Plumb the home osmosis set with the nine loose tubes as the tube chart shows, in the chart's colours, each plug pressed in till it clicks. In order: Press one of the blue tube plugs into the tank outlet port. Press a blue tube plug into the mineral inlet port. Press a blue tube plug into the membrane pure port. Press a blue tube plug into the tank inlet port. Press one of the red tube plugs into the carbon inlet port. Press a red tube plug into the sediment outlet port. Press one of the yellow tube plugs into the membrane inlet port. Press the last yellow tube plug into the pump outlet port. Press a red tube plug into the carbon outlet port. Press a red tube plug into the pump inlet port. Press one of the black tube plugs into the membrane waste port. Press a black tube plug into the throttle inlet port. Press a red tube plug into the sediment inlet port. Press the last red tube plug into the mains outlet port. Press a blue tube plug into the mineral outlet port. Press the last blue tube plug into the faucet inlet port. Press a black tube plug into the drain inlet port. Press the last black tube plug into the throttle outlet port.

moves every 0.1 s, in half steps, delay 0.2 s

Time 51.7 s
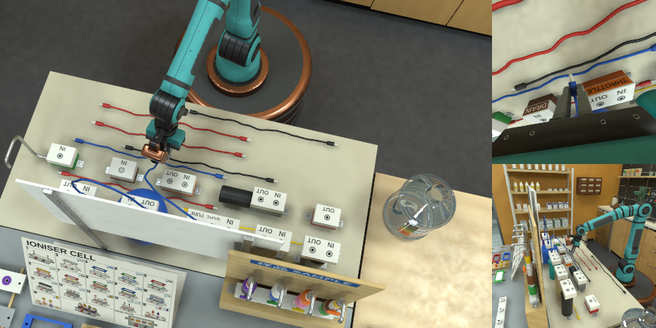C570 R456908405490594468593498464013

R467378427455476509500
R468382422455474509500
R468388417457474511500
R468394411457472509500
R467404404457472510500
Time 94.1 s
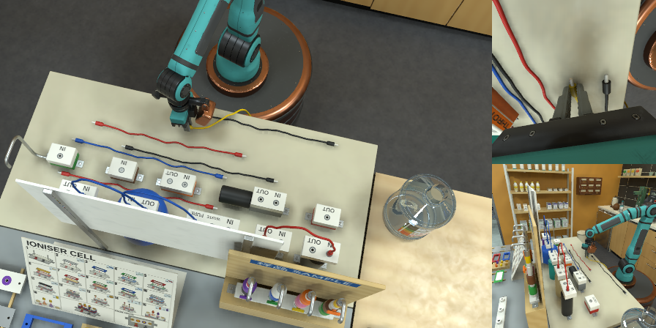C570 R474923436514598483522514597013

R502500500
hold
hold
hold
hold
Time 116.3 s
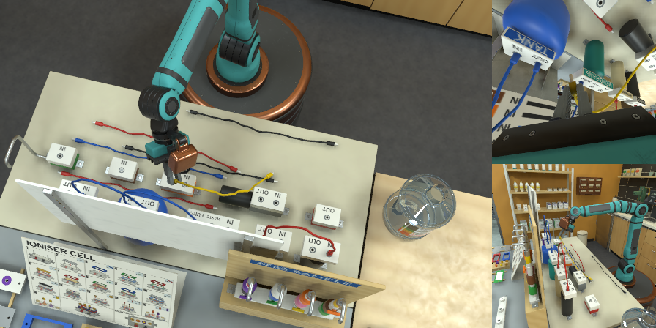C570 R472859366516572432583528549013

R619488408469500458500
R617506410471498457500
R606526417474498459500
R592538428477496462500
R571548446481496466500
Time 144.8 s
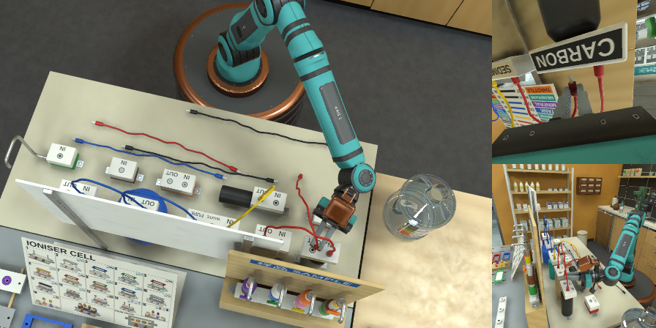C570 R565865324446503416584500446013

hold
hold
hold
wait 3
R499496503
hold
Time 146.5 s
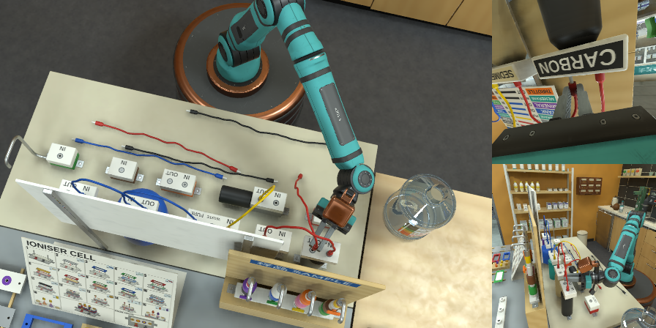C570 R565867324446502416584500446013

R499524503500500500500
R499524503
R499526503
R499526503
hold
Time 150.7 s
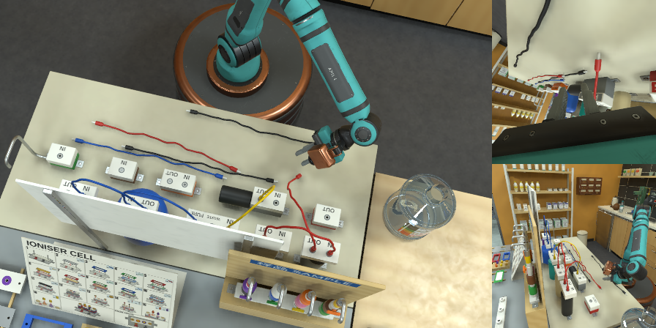C570 R562903402425564484554544428027

hold
hold
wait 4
R514510491499502487494
R530522480499506474500
R537530473497510463500
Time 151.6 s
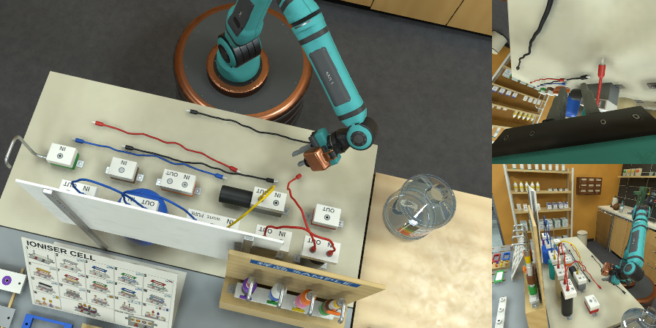C570 R561906403425565487553546428026

R536528472497510458500
R530524477495510454500
R521522478495510454500
R509528479496510459500
R493534480497508465500
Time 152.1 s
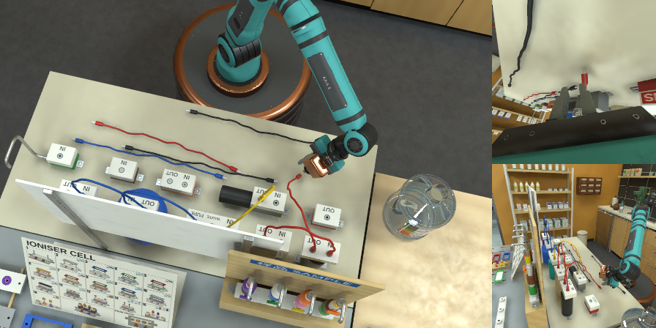C570 R567911397443582490558531424021

R480536480498506476500
R473532482
R477524488
R483516492
R490508497
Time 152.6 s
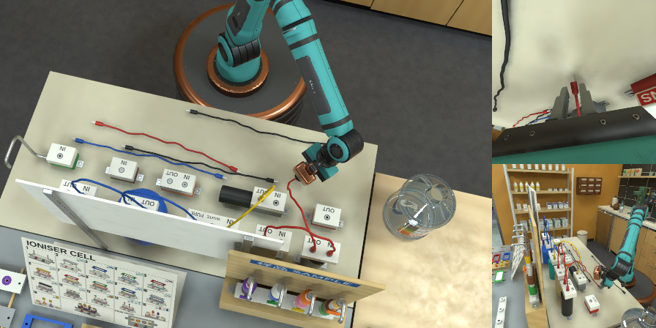C570 R566918393459591491559519421021

R494502501
hold
R498498503500500500479
hold
hold
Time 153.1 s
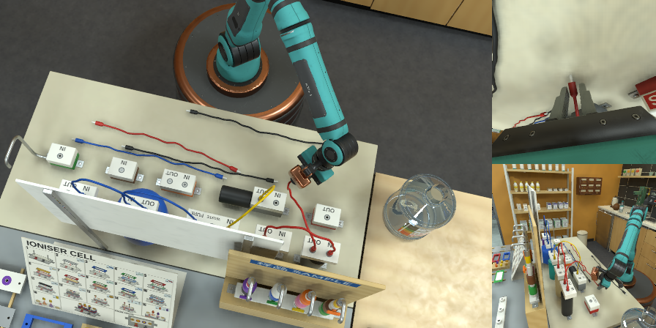C570 R564920392460591491559518421019

hold
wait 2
R506474505495500504500
R512452504488498509500
R505426496481498516500
R490412483475496524500
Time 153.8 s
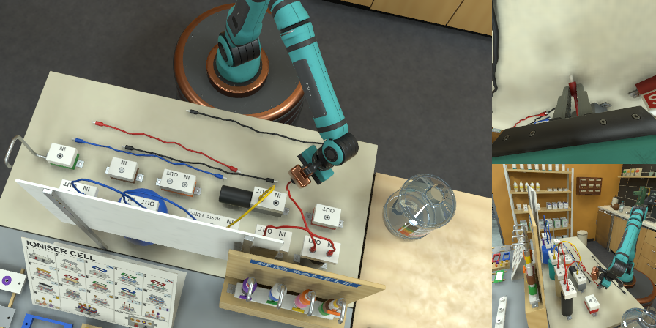C570 R564918392458590489559518421013

R469410467469498529500
R459412458465496531500
R452418450462496532500
R446424444462496532500
R444430438462496532500
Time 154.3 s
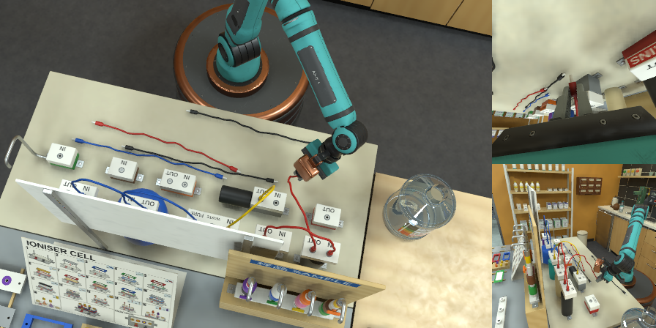C570 R559901386444578471558512419013

R441436431461496531500
R440448426462494529500
R439462423465494529500
R447488433471494524500
R460510449477494518500
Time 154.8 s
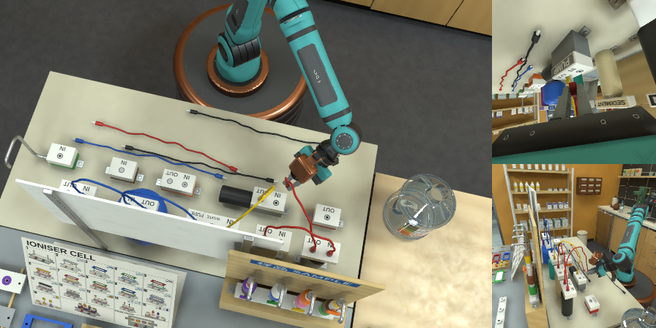C570 R549890374432558454558504419013

R477516471485496511500
R488512486
hold
hold
hold
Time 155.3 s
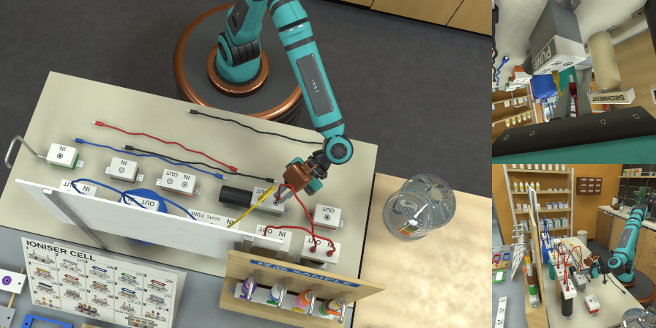C570 R543892365428544446560500420013

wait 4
R498506503499498502500
R498514503
R499522504498500503500
R500522503
R500524503
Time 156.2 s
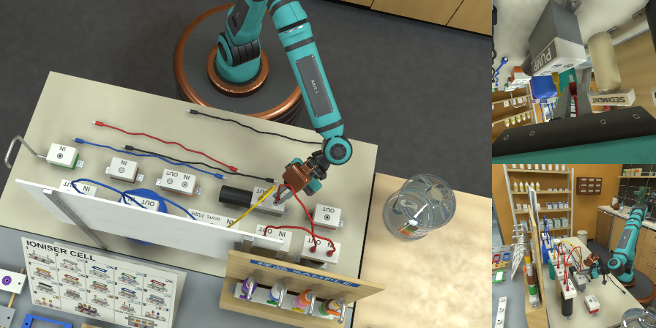C570 R543893365429543445561500421013

R498524503498500499500
R498524503
R498524503
R499526502
R499524502
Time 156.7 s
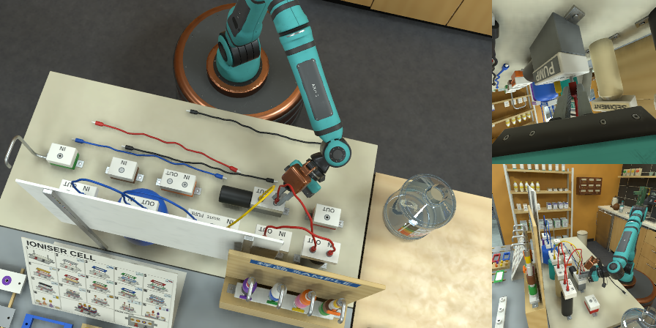C570 R543898365428542445561499420013

R499522502
hold
hold
R499508502
R499502502
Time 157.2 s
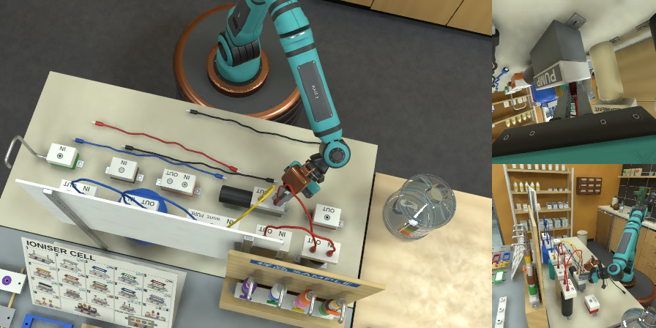C570 R543900366428541444561499420013

R499500502
hold
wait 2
R499496502501500498509
R499492502501500498514
hold
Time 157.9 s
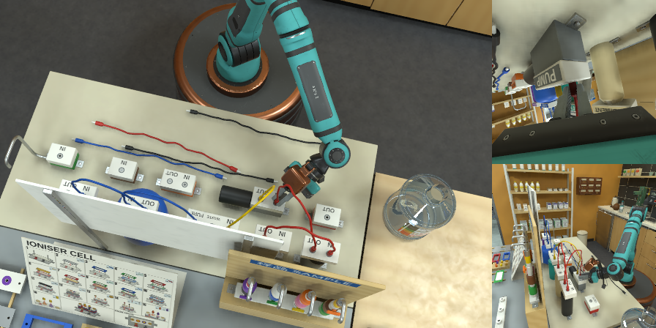C570 R543900365428542445560499420013

hold
hold
hold
R515478519500504493500
R532464534502510484500
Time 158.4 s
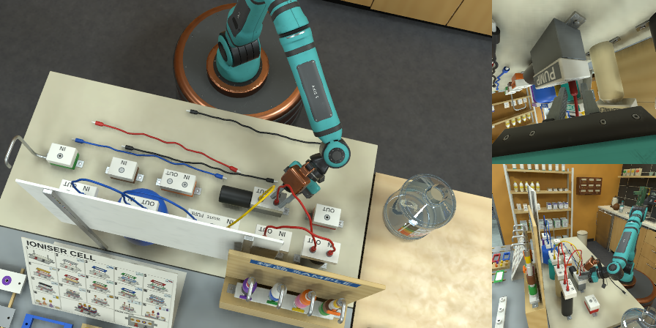C570 R543899365428543445560500420027

R540458550503518472500
R534468555504522464500
R521484551505526457500
R509496546506526454500
R499504541507526453500
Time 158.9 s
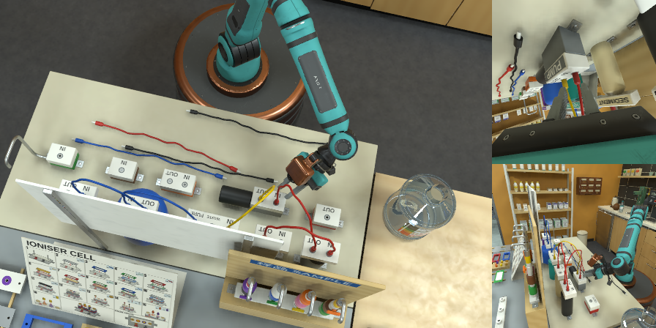C570 R549894373431556454551491414027

R495508540507524454500
R493512539507524452500
R491514537507522453500
R488514536506522451500
R489514534506522451500
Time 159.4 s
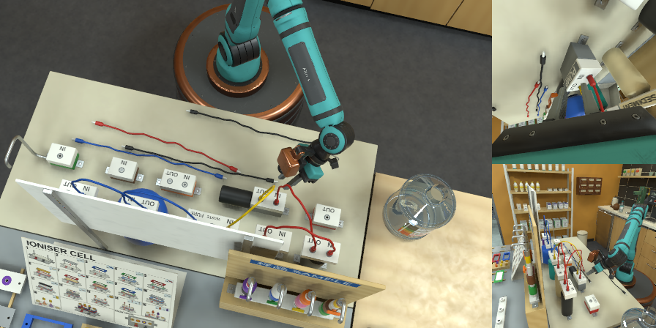C570 R548896380445576466533483407027

R488516534505520452500
R486516532507520452500
R486520532507520452500
R486522528507520453500
R483524526507520451500
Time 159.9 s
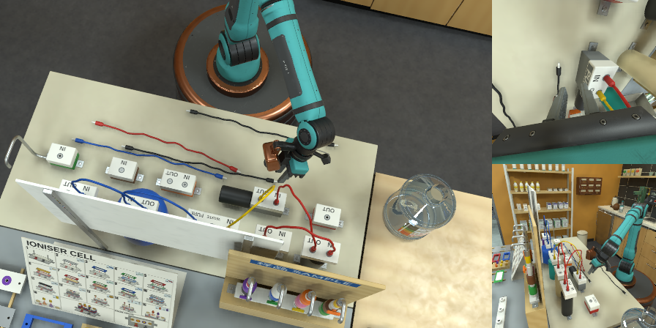C570 R546900387471593477511479403027

R482526525507520450500
R482532520507522452500
R480538514507522454500
R482550507508520459500
R486560501506518465500
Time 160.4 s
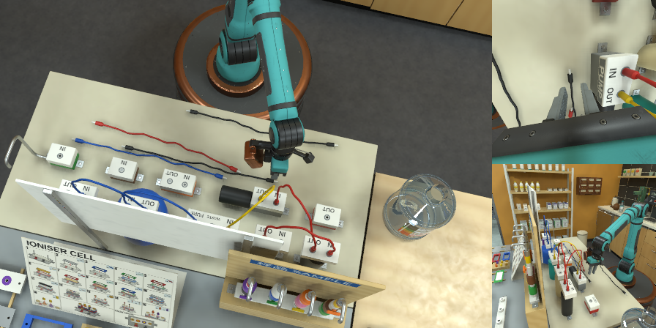C570 R543906391498599483492483402027

R492546499
hold
R498508502501502496500
hold
hold
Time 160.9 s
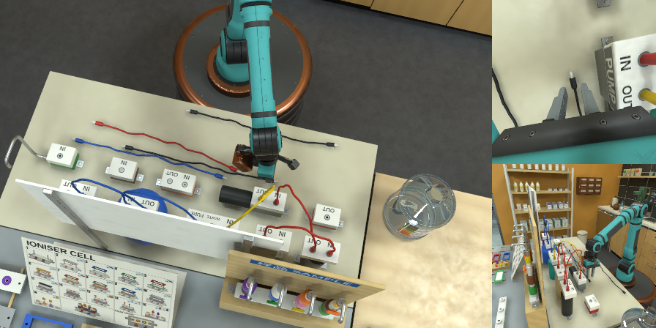C570 R541915391514598486480489403027

hold
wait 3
R500512500498500500494
R500526500
R500538498
R498540498
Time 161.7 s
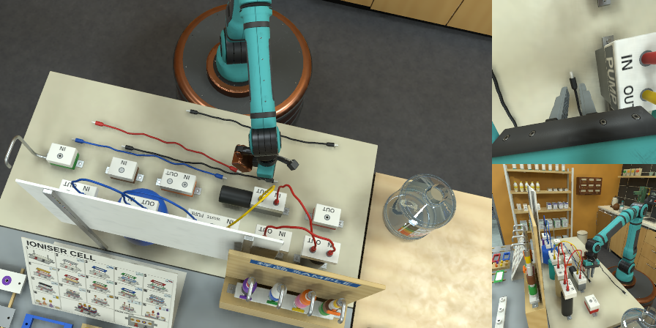C570 R541916391515598486480490403021

R498534500
R498524500
hold
hold
hold
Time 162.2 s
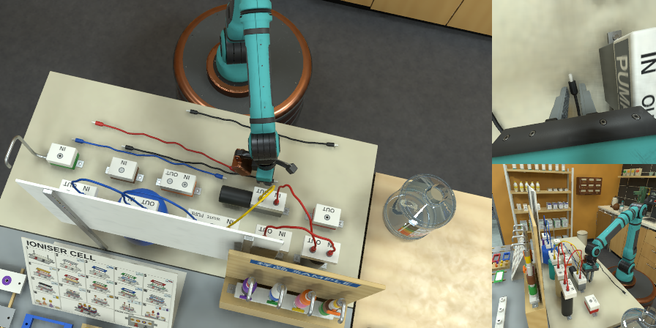C570 R540923390515598486480489403021

R500500502500500500479
hold
hold
hold
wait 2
R499474506489498504500
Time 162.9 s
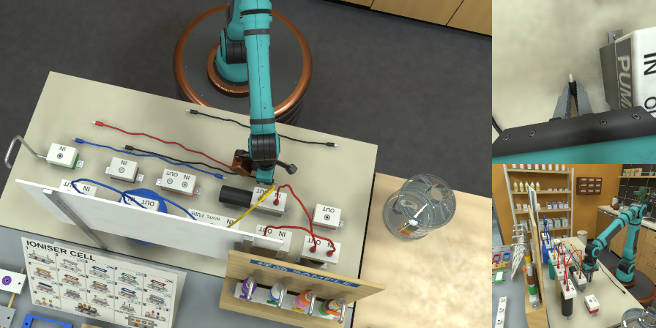C570 R541923390514598486480489403013

R500450510478494513500
R500422518467490519500
R501408526462488524500
R501404528458488526500
R500402530457488527500
R502402532457488527500
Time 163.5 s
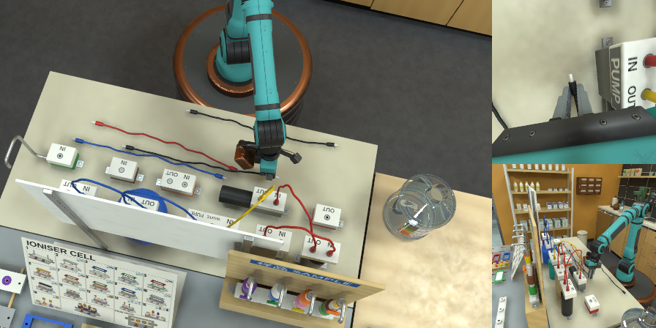C570 R541914392507596473486474404013

R503404534458490528500
R506404534458490529500
R507408532457492527500
R508410528458492528500
R509412526459494528500
